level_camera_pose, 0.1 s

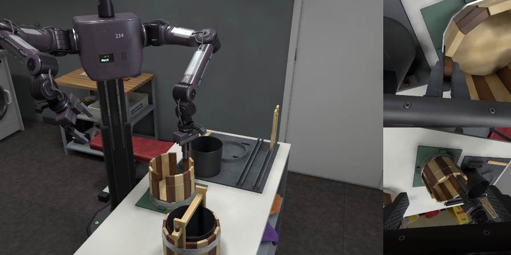R -381 562 1129, 43 82 37, -2 -40 92, 110. L -31 786 1299, 0 100 0, -71 0 -71, 9. Base. Camera 1778, -1 45 89, 100 1 0
R405641532543582537498460592110 L492696575500600500429500429009 B500500500

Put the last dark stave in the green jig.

L492700575500600500429500429000
